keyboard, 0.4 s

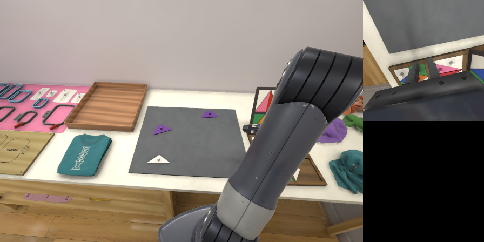R 339 629 405, 1 100 0, -4 0 100, 25. Base. Camera 690, 0 73 69, 100 0 0

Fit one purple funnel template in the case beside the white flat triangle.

> a87 f2 w34 e4
